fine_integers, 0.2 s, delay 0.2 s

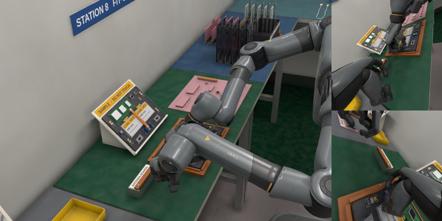R 535 241 17, 1 0 -100, 86 51 0, 7, tips 16 30 105, 25 62 109, 6 45 64, -14 43 57. L 501 428 77, 0 -1 -100, -70 71 0, 9, tips 17 -28 107, 26 -64 109, 6 -44 74, -13 -40 66. Base. Camera 185 1219 869, 31 -79 -53, -94 -34 -5
53518,24096,1681,15473,27291,45,711,1566,2956,10505,2529,6168,10889,560,4468,6398,-1355,4287,5698,50076,42799,7659,11863,-29055,99,924,1727,-2824,10749,2553,-6426,10892,560,-4370,7438,-1313,-4046,6637,0,0,0

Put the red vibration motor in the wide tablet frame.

53698,22125,4554,15720,27142,35,482,1699,2990,10766,2525,6034,10926,560,4332,7508,-1314,4010,6627,50078,42787,7581,11863,-29052,99,973,1738,-2831,10749,2594,-6430,10890,560,-4372,7450,-1321,-4046,6648,2,0,0
